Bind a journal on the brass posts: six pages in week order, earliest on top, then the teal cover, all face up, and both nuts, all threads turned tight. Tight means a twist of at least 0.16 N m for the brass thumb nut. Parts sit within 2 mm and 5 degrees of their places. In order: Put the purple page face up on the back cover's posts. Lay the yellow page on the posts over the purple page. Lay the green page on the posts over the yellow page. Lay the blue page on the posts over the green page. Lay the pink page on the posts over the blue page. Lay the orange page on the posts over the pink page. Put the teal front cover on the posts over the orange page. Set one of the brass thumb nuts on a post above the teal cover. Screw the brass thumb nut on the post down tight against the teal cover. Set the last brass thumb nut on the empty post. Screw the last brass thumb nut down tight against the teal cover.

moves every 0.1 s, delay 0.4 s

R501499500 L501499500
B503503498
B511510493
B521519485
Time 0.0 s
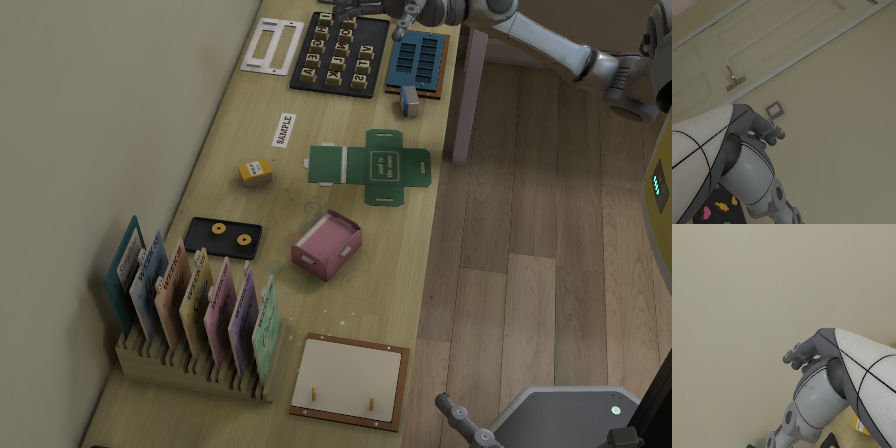C549 R515706541435493424424503565104t509490633i525612635m507613635r489613631e641753552 L523701351421488559560502580104t509510633i525388635m506387635r489387631e621678279

B531528479
B540534474
B545539470
B547540468
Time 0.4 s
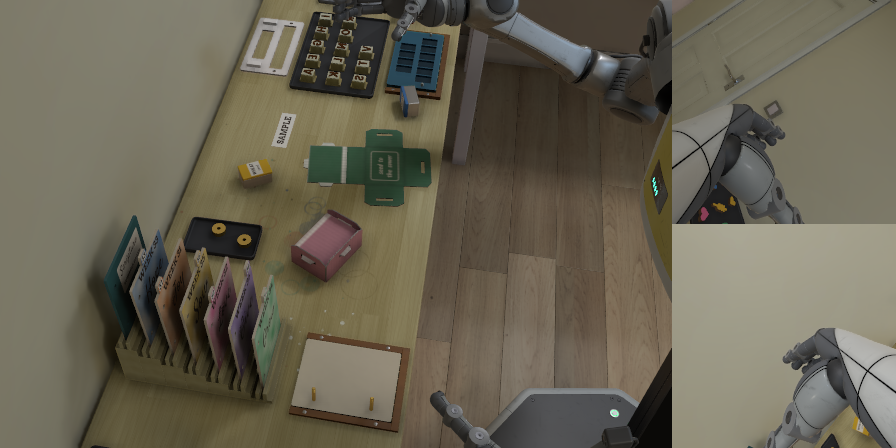C549 R515706541434492425425503566104t509490633i525612635m507613635r489613631e640753551 L520700351421488561561502579104t509510633i525388635m506387635r489387631e618678277

B546540469
B542536472
B535531476
B526523482
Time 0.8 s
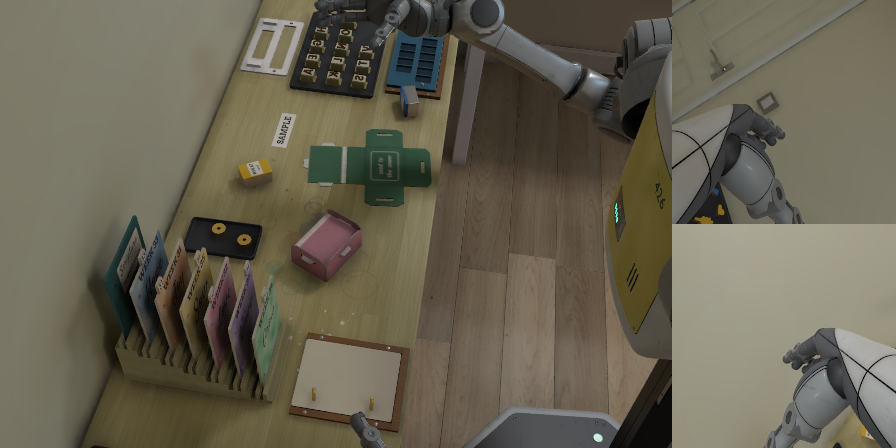C549 R505706535428493431430503572104t509490633i525612635m507613635r489613631e633753537 L495701345426488567567502574104t509510633i525388635m506387635r489387631e591678266

B516515489
hold
hold
hold
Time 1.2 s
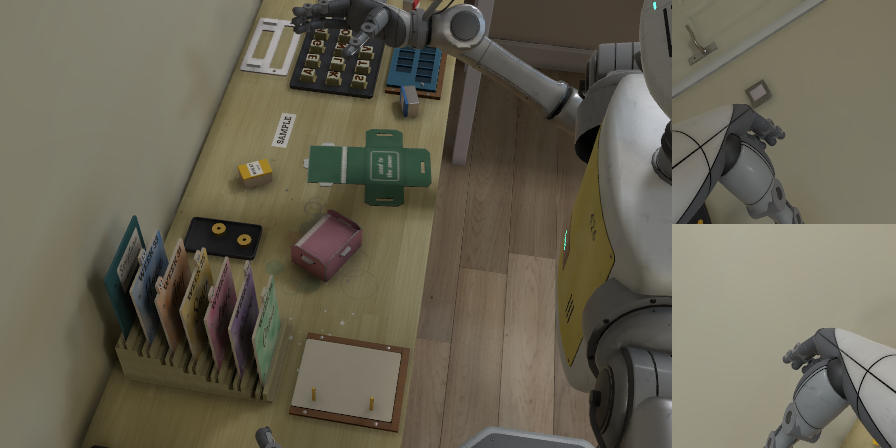C549 R497706531423493436436503577104t509490633i525612635m507613635r489613631e624753522 L473702342431488572572501569104t509510633i525388635m506387635r489387631e559678256

hold
hold
hold
hold
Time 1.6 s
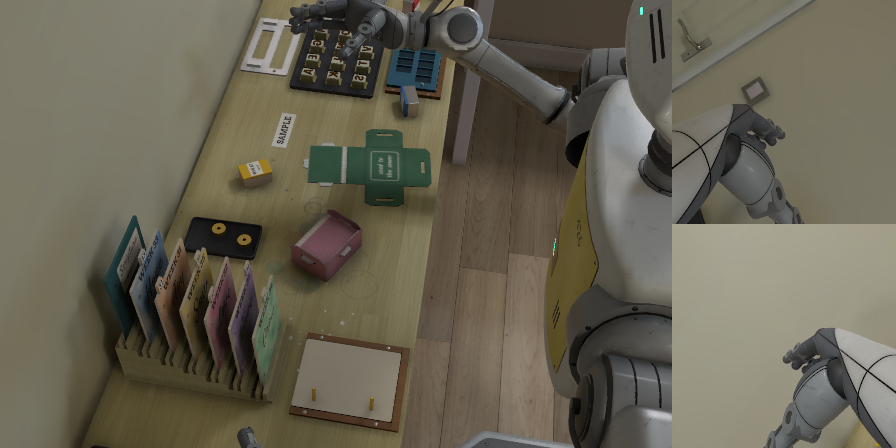C549 R496706530422492438437503578104t509490633i525612635m507613635r489613631e622753518 L469701342433488573574502568104t509510633i525388635m506387635r489387631e551677253

hold
hold
hold
hold
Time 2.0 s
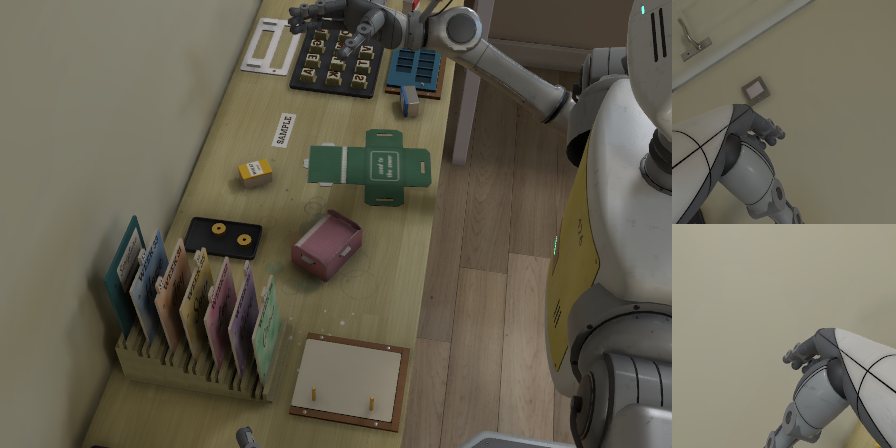C549 R495706530422493437437503578104t509490633i525612635m507613635r489613631e622753519 L468701342433488573573502568104t509510633i525388635m506387635r489387631e551678254

hold
Rr499486501
Rr499458493
Ri501500500r500435464
Rr501448445
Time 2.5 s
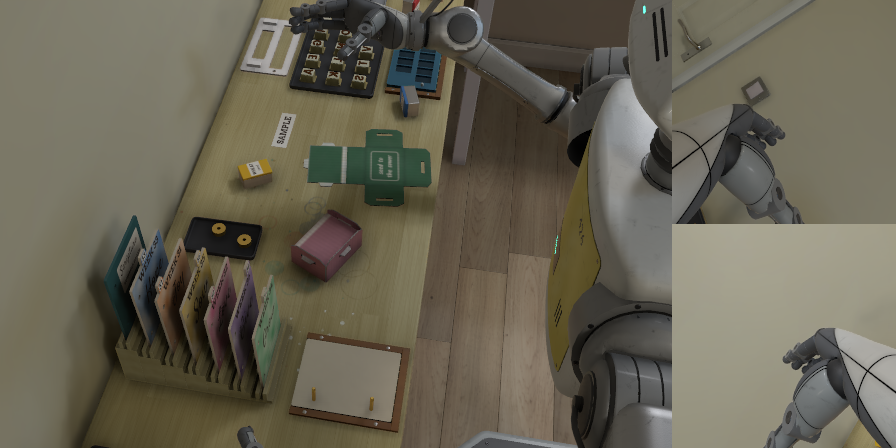C549 R496706530422493438437503578104t509490633i525612635m507613635r489613631e622753519 L468701342433488573573502568104t509510633i525388635m506387635r489387631e551678254

Rr502474453
hold
Rr501499493
Rt500503501i500499500m500499500r500501495
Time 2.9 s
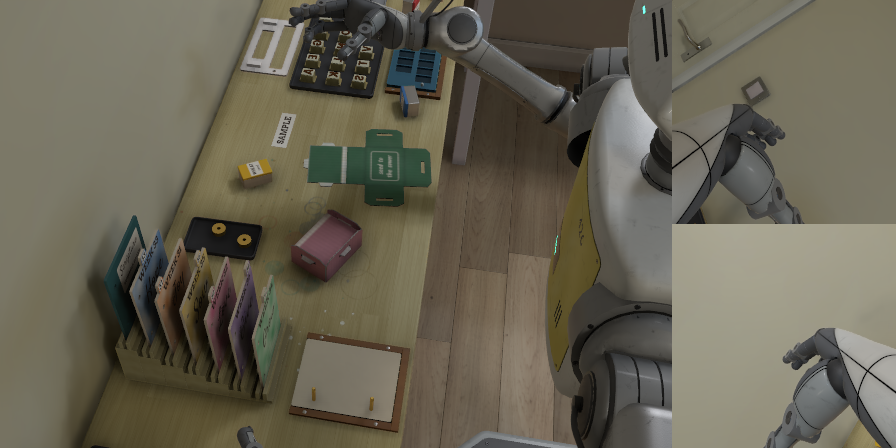C549 R496706530422493438437503578104t509490633i525612635m507613635r487569622e622753519 L468701342433488573573502568104t509510633i525388635m506387635r489387631e551678254

R501498500t501506501i500495501m500496500r500501496
R501497500t501509501i500492501m500493500
R501497500t502510500i500490500m500490500
Rt502509500i500490500m500489500
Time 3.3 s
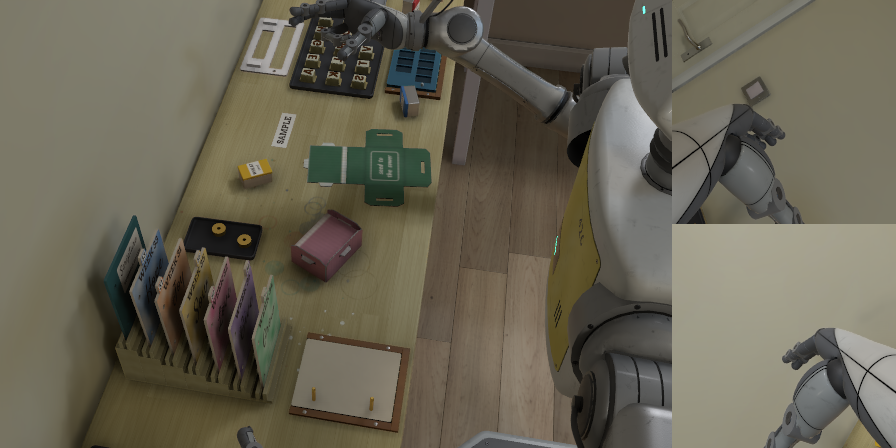C549 R496706530422493438437503578104t509490633i526612635m507613635r489543575e622753519 L468701342433488573573502568104t509510633i525388635m506387635r489387631e551678254

Rt501509499i500491499m500489500
Rt502509500i500491500m500489500
Rt502510500i500490500m500489500
Rt502511500i500489500m500489500
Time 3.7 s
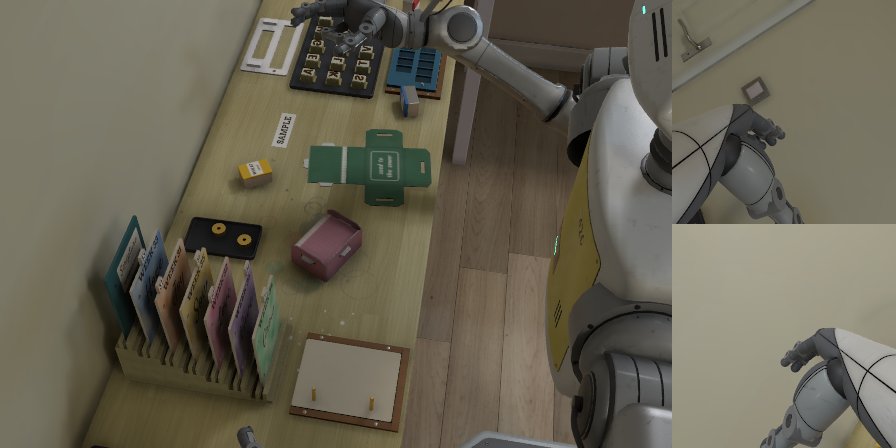C549 R496706530422493437437503578089t510499634i526603636m506606635r489544572e622753519 L468701342433488573573502568104t509510633i525388635m506387635r489387631e551678254

R502499500t502510500i500489500m500489500
Rt502509500i500489500m500489500
R502499500t501509500i500489500m500489500
Rt501509500i500489500m500489500
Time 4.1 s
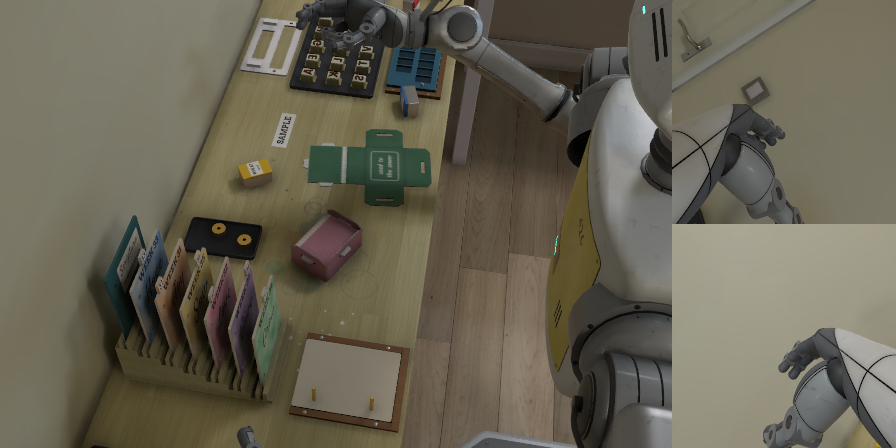C549 R496706530422493437437503578068t512509634i526593635m506593635r489544571e622753519 L468701342433488573573502568104t509510633i525388635m506387635r489387631e551678254

Rt501509500i500489500m500489500
Rt501509500i500494500m500495500
Rt501508501i500494500m500495500
R501498499499500500500t500505499i499495499m500496499r500500499
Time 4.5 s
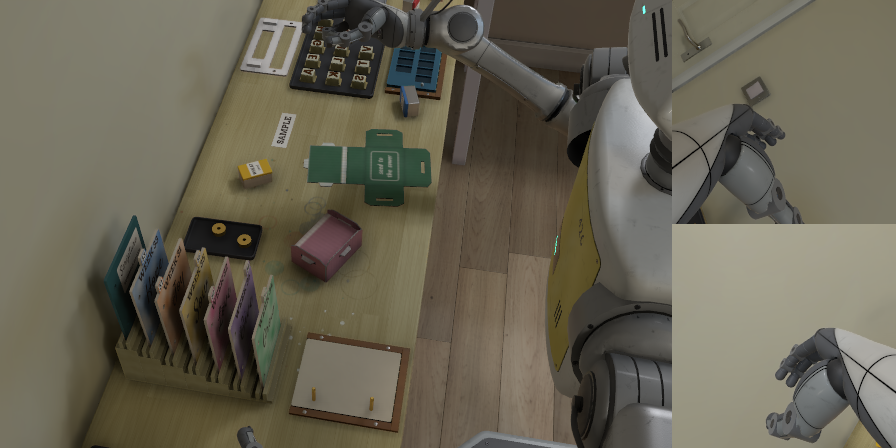C549 R496706530422493438437503578039t514522634i526577636m506578635r489544571e622753519 L468701342433488573573502568104t509510633i525388635m506387635r489387631e551678254

R501496498496499501500t500499500i500499500m500499500r500499500
R500494497490498502500t500501500i500499500m500499500r500499500e498501500
R500491495484496503500t501509498i500496499m500496499r500500499e497501500
R499487494477494504500t500499500i500499500m501500500r500501500e496501500
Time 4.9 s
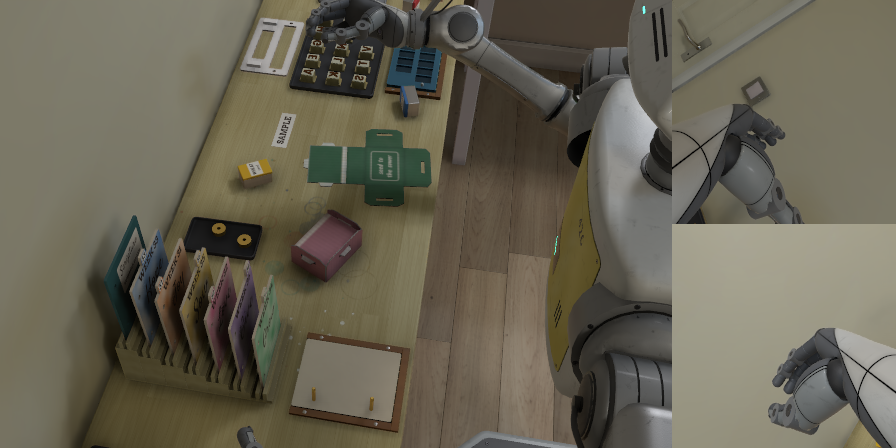C549 R496706530422493437437503578020t515532634i526568636m506568635r489544571e622753519 L468701342433488573573502568104t509510633i525388635m506387635r489387631e551678254

R499484494470493505500t500500501i500501500m501500500e495502499
R498483495464491505500t499497501m500501501r500500501e494503499
R497483496458489505500e493503499
R496485499453487504500e492503499
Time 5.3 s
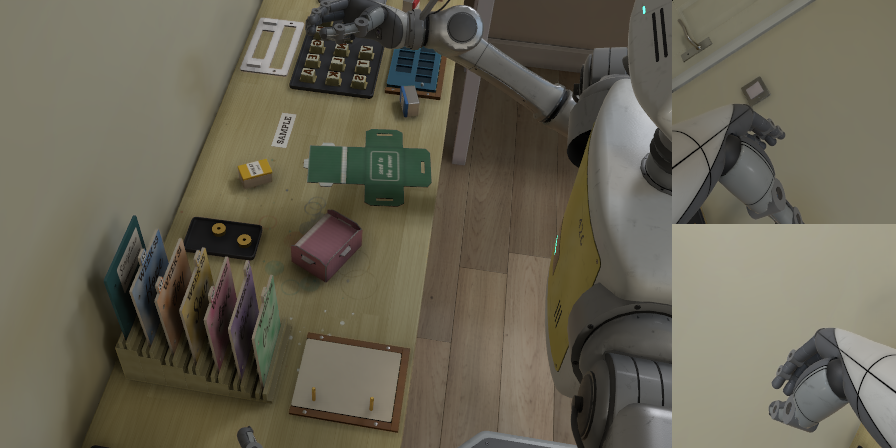C549 R496703529425482437435512575012t516536634i526564635m506565635r489543571e621753519 L468701342433488573573502568104t509510633i525388635m506387635r489387631e551678254

R495488502447485503500e491504499
R492493506442484501500
R489500508438482499500
R485508508435480498500
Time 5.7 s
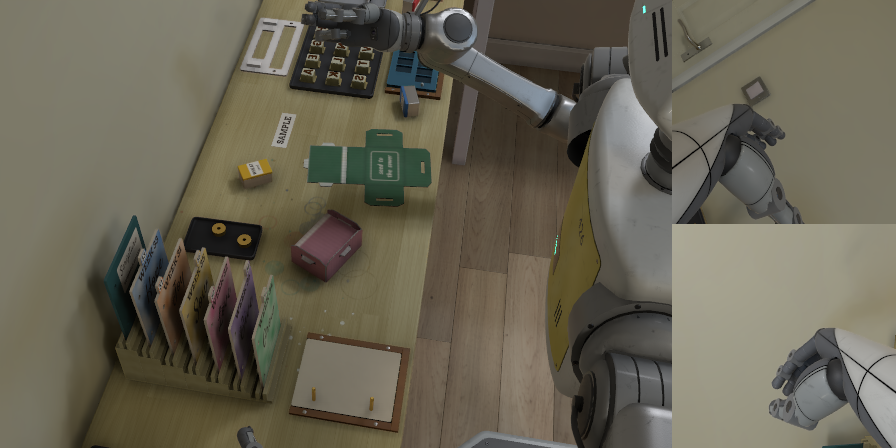C549 R495695527435447446424541551012t516536634i526565635m507565636r489544571e619754519 L468701342433488573573502568104t509510633i525388635m506387635r489387631e551678254

R481517506432478496500
R477526502429477493500
R474535496427476491500
R472543488426476489500
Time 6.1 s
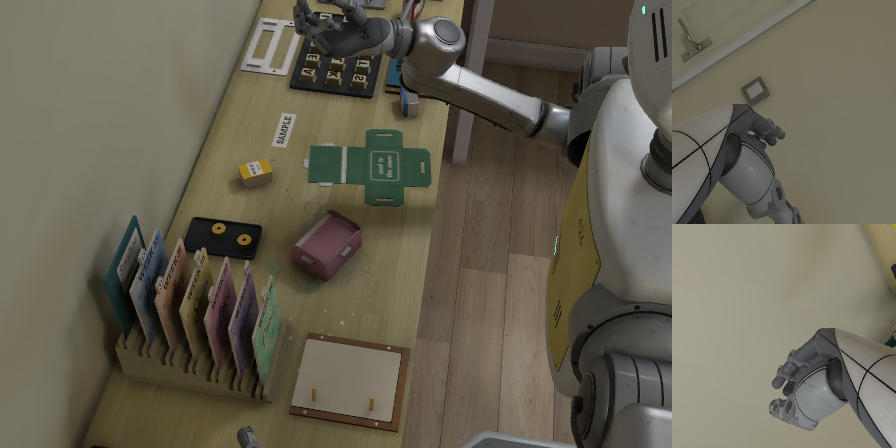C549 R491690531443418492419557487012t516536634i526565635m507565636r489543572e615755519 L468701342433488573573502568104t509510633i525388635m506387635r489387631e551678254

R472549479425477486500
R474551469426477484500
R477552460427478482500
R481551453429480480500
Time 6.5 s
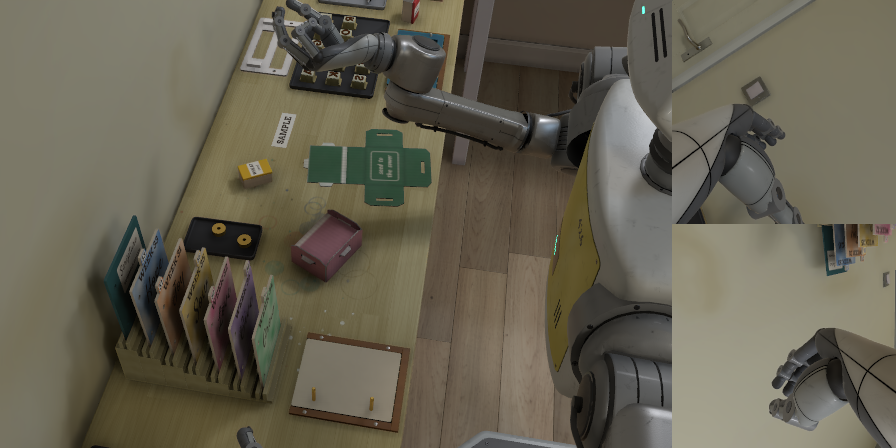C549 R481702534429447546440512421012t516536634i526565635m507565636r489543572e611757518 L468701342433488573573502568104t509510633i525388635m506387635r489387631e551678254

R486548447431482478500e490500501
R491544444435483476500e491499503
R496539444439485475500e491499502
R501533443444487474500e491500501
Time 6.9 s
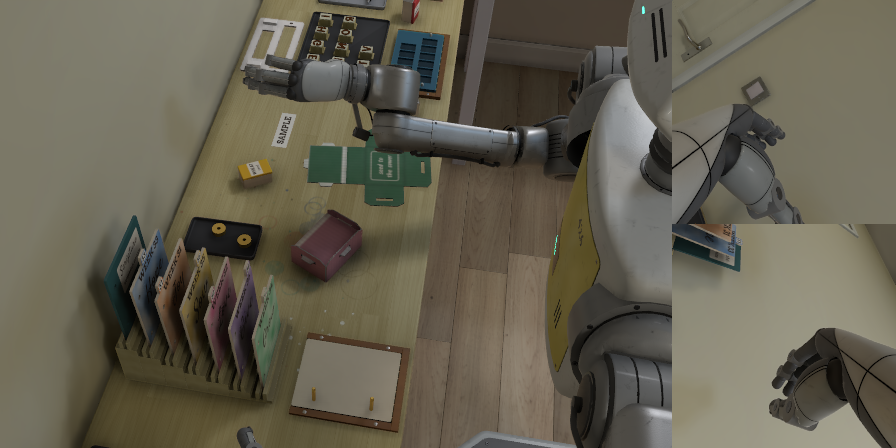C549 R469724524410511543459443428012t516536634i526565635m507565636r489543572e606759517 L468701342433488573573502568104t509510633i525388635m506387635r489387631e551678254

R505529446449489473500e492500501
R507525451454490473500e492500502
R508520456460492475500e493500502
R509516461466494477500e494500501
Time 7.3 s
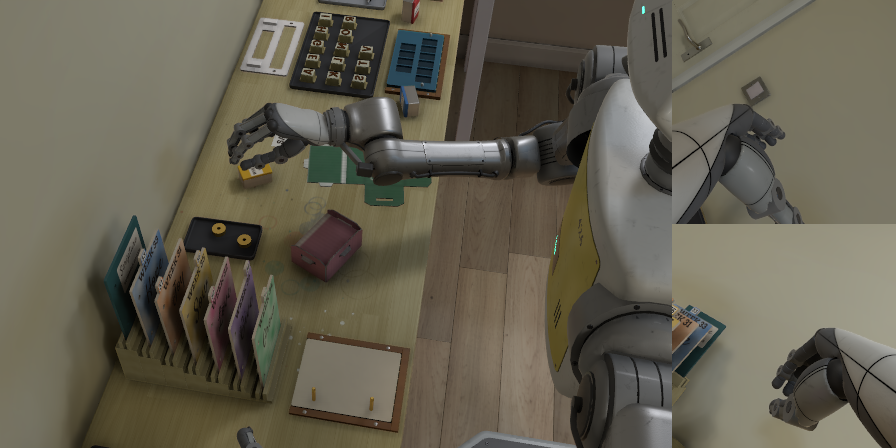C549 R464748495422557474441419499012t516536634i526565635m507565636r489543572e602759516 L468701342433488573573502568104t509510633i525388635m506387635r489387631e551678254

R510513467472495479500
R509510473478495482500
R508508480484496486500
R506505487489498491500e496498503
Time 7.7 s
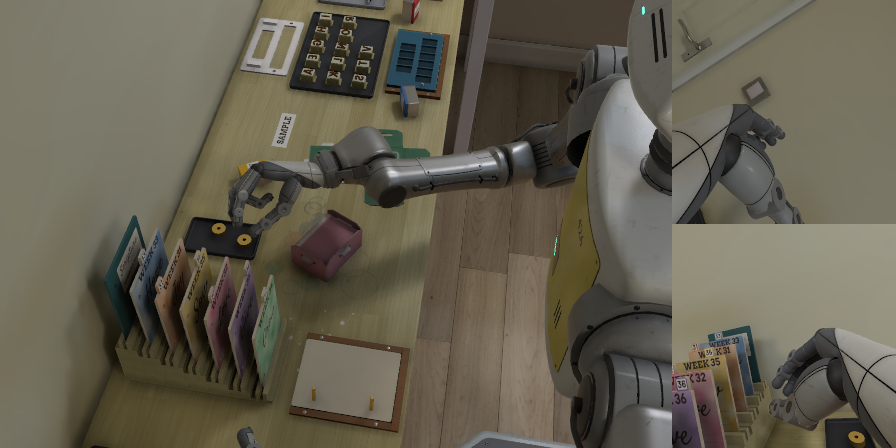C549 R467759471451547427414461532012t516536634i526565635m507565636r489543572e599760516 L468701342433488573573502568104t509510633i525388635m506387635r489387631e551678254

R503502494494499495500e497498503
R502500498
hold
hold
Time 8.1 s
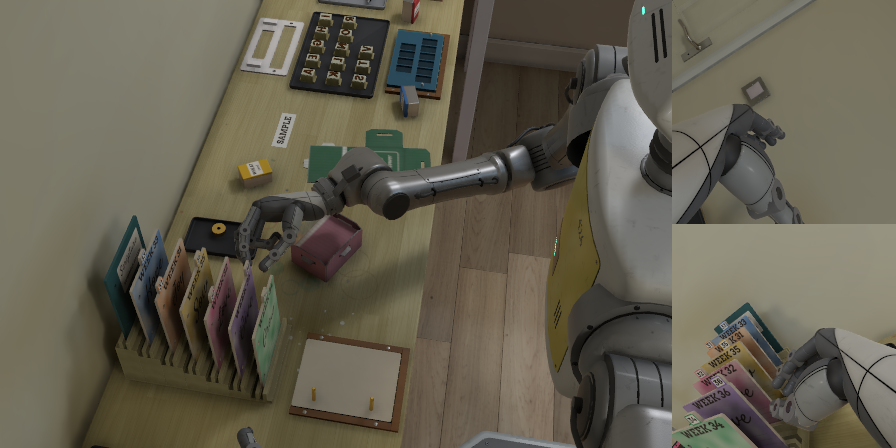C549 R471764458467530410406497534012t516536634i526565635m507565636r489543572e598760515 L468701342433488573573502568104t509510633i525388635m506387635r489387631e551678254

hold
hold
hold
R500499501
